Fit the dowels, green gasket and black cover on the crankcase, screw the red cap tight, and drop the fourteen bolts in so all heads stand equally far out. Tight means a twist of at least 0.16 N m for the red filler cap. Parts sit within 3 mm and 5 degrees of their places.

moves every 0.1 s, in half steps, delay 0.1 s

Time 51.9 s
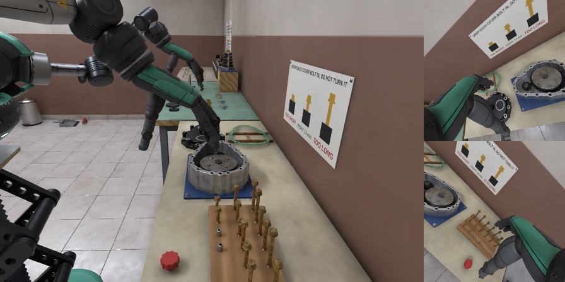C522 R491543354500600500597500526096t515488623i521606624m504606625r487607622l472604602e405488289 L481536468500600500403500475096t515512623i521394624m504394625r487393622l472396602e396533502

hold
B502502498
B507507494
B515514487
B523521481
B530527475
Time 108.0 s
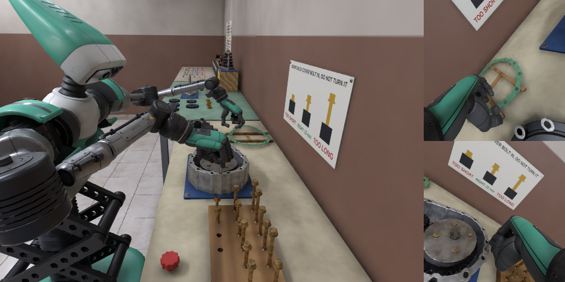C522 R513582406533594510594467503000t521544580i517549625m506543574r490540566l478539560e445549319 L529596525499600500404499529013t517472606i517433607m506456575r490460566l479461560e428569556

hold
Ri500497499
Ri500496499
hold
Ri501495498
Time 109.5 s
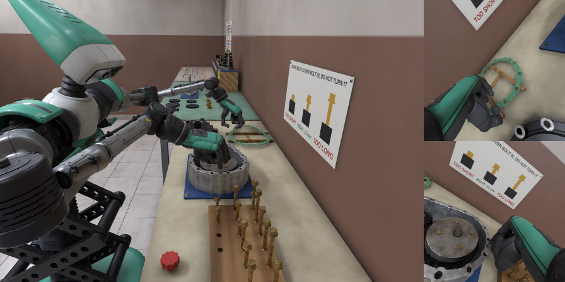C522 R511583407533594511594466503000t521544580i517548625m506543574r490540566l478539560e444549319 L529596525499600500404499529013t517472606i517433607m506456575r490460566l479461560e428569556

R504524498
R507532498
R504532498
hold
hold
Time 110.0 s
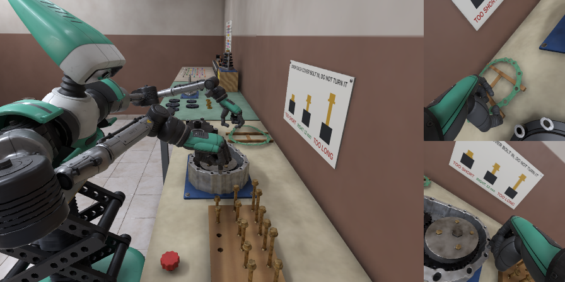C522 R512584407534593511594466503000t521544580i517546624m506543574r490540566l478539560e444550319 L529596525500600500404499529013t517472606i517433608m506456575r490460566l479461560e428569556

R503536497i499500500
R504544498
R504546498i500501500
hold
hold
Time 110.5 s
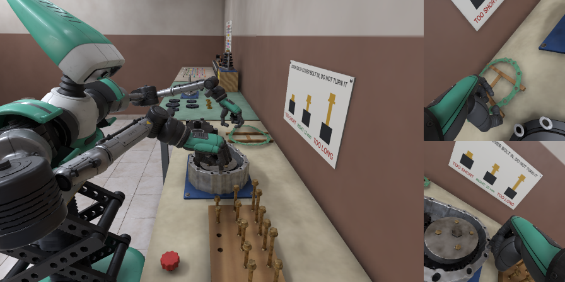C522 R512584407535593511593464503000t521544580i517547624m506543574r490540566l478539560e444551319 L528596525500600500404500529013t517472606i517433607m506456575r490460566l479461560e428569556

R501528498i499500500
R500510500i499500500
R500488500i500501500e502484504
R500468500i500501500
R500456500i499502501
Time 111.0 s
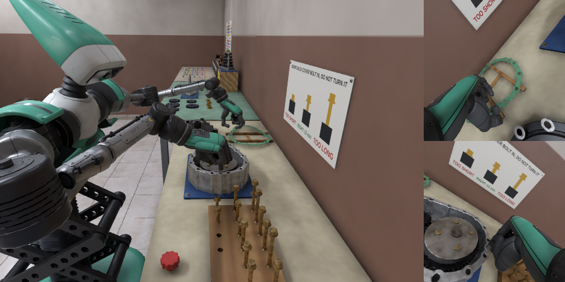C522 R512581406532594510595468503000t521544580i518546624m506543574r490540566l478539560e444548319 L529597525499600500404499529013t517472606i517433607m506456575r490460566l479461560e428569556

R497458500i500502501
R497476500
R500492500
hold
hold
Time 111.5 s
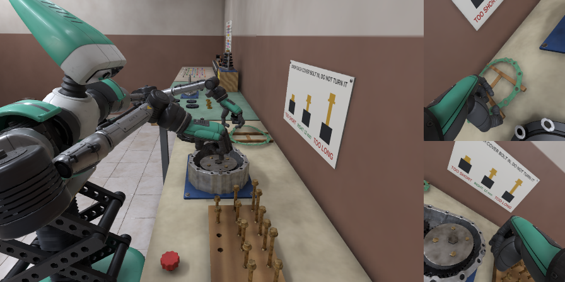C522 R512576406532594510595468503000t521544580i518548625m506543574r490540566l478539560e444547320 L529596525499600500404499529013t517472606i517433607m506456575r490460566l479461560e428569556

hold
Rt500500502i499503501m500500501
Rt499498518i499517504m499501512
R500500500t497481538i501538504m499512532
Rt495458540i503546500m499542546l501500500
Rt495448524i505539496m501555536
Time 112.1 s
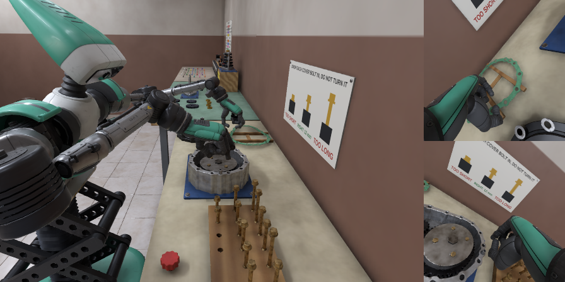C522 R512576406532594510595468503026t518527617i518582629m505556608r490540566l478539560e444547320 L529596525499600500404499529013t517472606i517433607m506456575r490460566l479461560e428569556

Rt497463507i503524495m501543518l501500500
Rt499481498i504513496m501527502
Ri503507498m501512500
Rt500497499
Rm500502500
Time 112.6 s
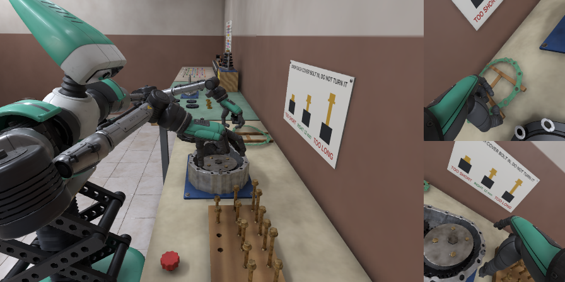C522 R512576407532594510595467503096t515489623i523604625m507606626r490540566l478539560e444547320 L529596525499600500404499529013t517472606i517433607m506456575r490460566l479461560e428569556

L499512504
L497532510
L497544510
L498540506
L499524502
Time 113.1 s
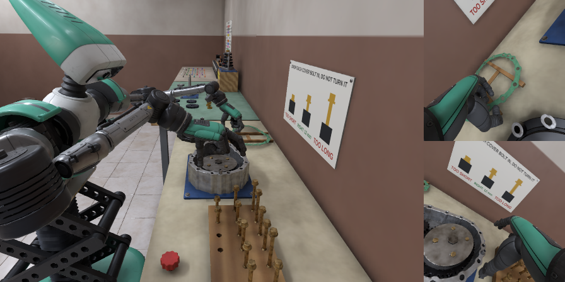C522 R512576407532594510595468503096t515488623i524606624m506606625r490540566l478539560e444547320 L529603526499600500404499529013t517472606i517433607m506456575r490460566l479461560e427570557

L500512500
L500504500
Lt500501500
hold
Lt501498500i501503500
Lt501496501i501505500
hold
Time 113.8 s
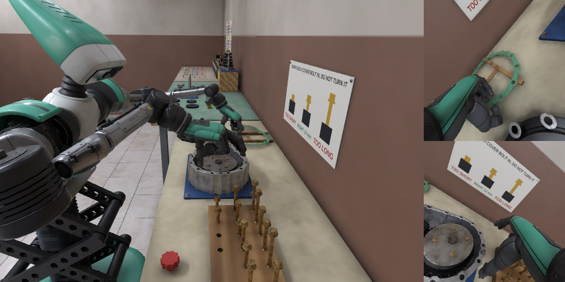C522 R512576406532594510595467503096t515488623i524606624m506606625r490540566l478539560e444547320 L529604526499600500404499529012t517472606i518435608m506456575r490460566l479461560e426570557

Lt500496501i500505500
Li500505500
Li500505500
Lt500497500i500505500
Lt501497500i501505500
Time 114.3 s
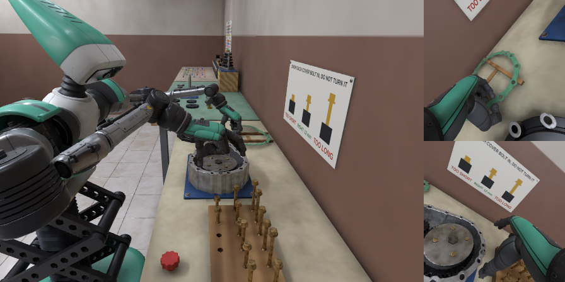C522 R512576406532594510595467503096t515488623i524606624m506606625r490540566l478539560e444547320 L529604526499600500404499529004t517468606i518442608m506456574r490460566l479461560e426570557

Lt501497500i501505500
Lt501500500i500501499
Lt500497499i500503498m500500498r500499498l500500498
Lm500500497r500500497l501500497
Lm500500497r500500497
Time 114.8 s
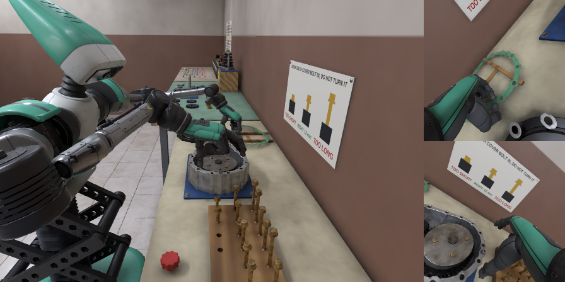C522 R512576406532594510595467503096t515488623i524606624m506606625r490540566l478539560e444547320 L529604526499600500404499529001t517466606i519445608m506456573r490460565l478461559e426570557

Li501504498m500500497r500500497l501499497
Lm500500497r500500497
Lt501497498m500500497r500500497l500500498
Lm500500497r500500497l500500498
Rt500503501i500499500
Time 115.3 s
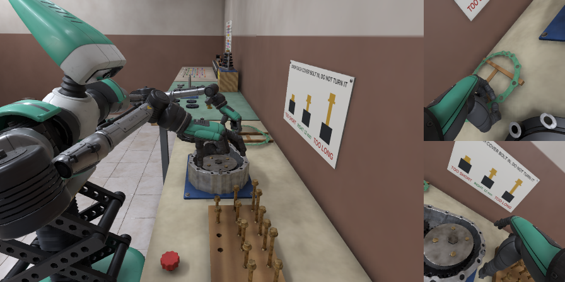C522 R512576406532594510595467503096t515488623i524606624m506606625r490540566l478539560e444547320 L529604526499600500404499529000t518466606i519445608m506456568r490460560l479460554e426570557

R498488493499496502500t500511502i500494501m500494500 L500498500m500500497r500499498l500499498
R493472481497490503500t500516501i500489501m500489500 L500488500
R484468460495482503500i500486501m500488500 L500468500
R475482440493472505500t500510500i500488500m500488500 L500444500m500499499r500499499
R471494426491466508500t500511500i500489500m500488500 L500418497
R469500422491464511500t500508500i500489500m500488500 L498398496
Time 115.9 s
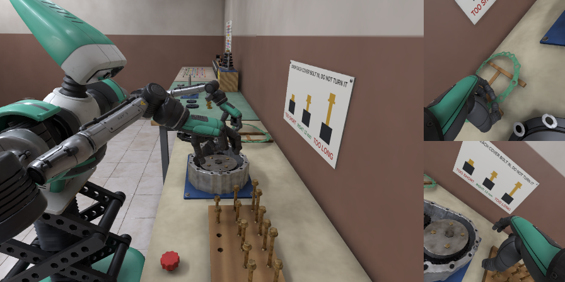C522 R508571398528595511594471518069t515506625i523588626m506591625r490540566l478539560e430550312 L529597527499600500404499529000t518466606i519444608m506456565r490459558l479459553e428569556

R471500423491464511500t500506500i500490500m500489500 L493394481
R470500424491462508500t500504500i500496500m500495500 L484400460
R469500422491462508500i500497500m500496500 L471426429
R468498423489462509500t500503500 L461458407e512488495
R468500423489464509500i500497500m500497500r500500499l500500499 L456486394e512494495
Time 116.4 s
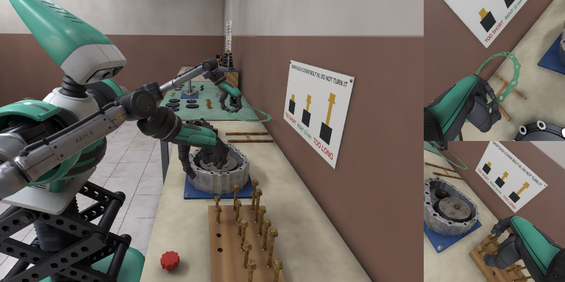C522 R500571378517598510585480549048t515515625i523578626m506578626r490540566l478539560e411556306 L525574516500600500404500529001t518466606i519444608m506455565r490458558l479459553e434564554

R471498426489462509500i501500500m500499500r500501500l501500500 L455496392e518498491
R471500426489462509500r500500501 L454500390e526502485
R470498424489462509500i500501500r500500501 L454500390e531500479
R468500423489464509500 L454500390e538500474
R470504424489464509500 L454500390
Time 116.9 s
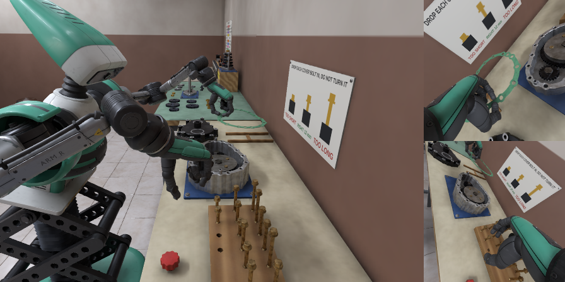C522 R492571359507600505566491575046t515516625i524577626m506577625r490540566l479539560e404558306 L514574489499600500404499529001t518466606i519444608m506455565r490458558l479459553e440564550

R473524433491466511500 L454500390
R477548441492470509500 L454498390
R482572459493480505500e479514500 L454500390
R491584479496490502500e477518502 L455500392e558490441
R497580495 L457508399
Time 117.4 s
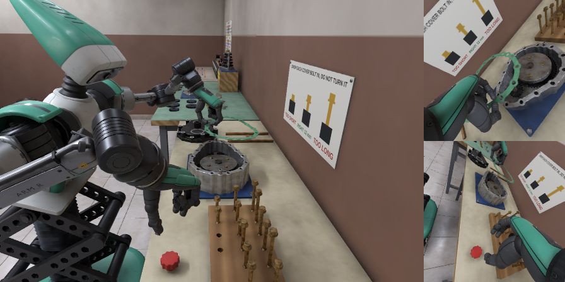C522 R486582345501600500546500589046t515516625i524577626m506577625r490540566l479539560e400561306 L502574461499600500404499529001t518466606i519444608m506455565r490458558l479459553e454564538

R500560500 L461510404
R497540500 L463518419
R499518502 L472514437
R500504500500500500500 L484508463
L493504484
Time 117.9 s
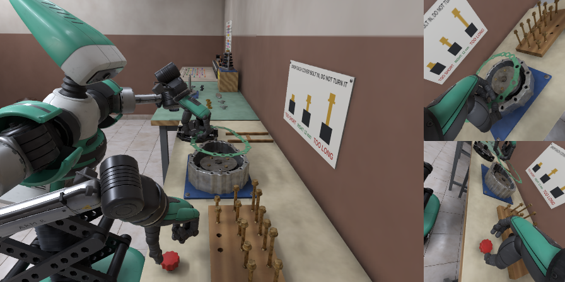C522 R486593344500600499546500589046t515516625i524577626m506577625r490540566l479539560e398562306 L494577440499600500404499529001t518465606i519444608m506455565r490458558l479459553e463563525

hold
hold
hold
L500514497502502494500
L498532493502502488500
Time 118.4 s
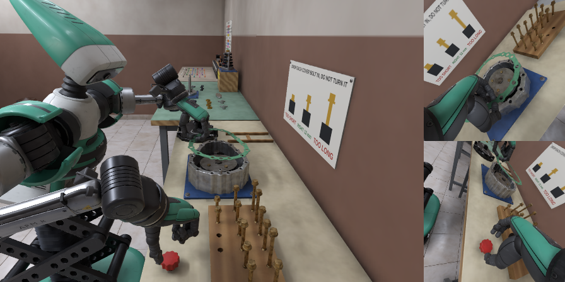C522 R486593344500600499546500589046t515516625i524577626m506577625r490540566l479539560e398562306 L493578439500600500404500529001t518465606i519444608m506455565r490458558l479459553e463563525

L497540495
L498534499501500496500
L499520502
hold
hold
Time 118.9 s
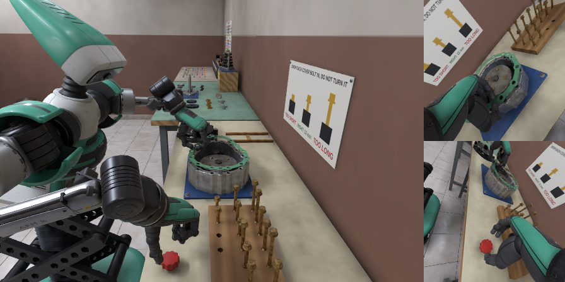C522 R486593344500600499546500589046t515516625i524577626m506577625r490540566l479539560e398562306 L493585438504600502405503530001t518465606i519444608m506455565r490458558l479459553e462567526

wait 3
L501502498498500499500
L501506498
L500512500500500497500
L500512500t500498499r499499499
L498514499
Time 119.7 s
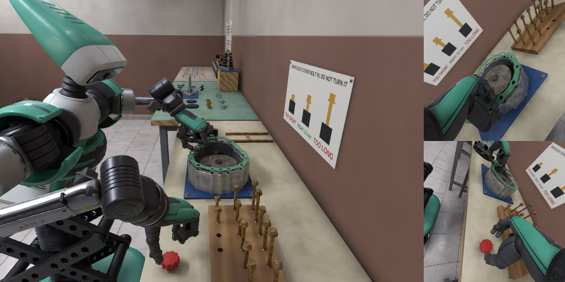C522 R486593344500600499546500589046t515516625i524577626m506577625r490540566l479539560e398562306 L494587438506600501405505530001t518466606i519444608m506455565r490458558l479459553e462568526

L498512499
hold
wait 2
L500500500
hold
hold
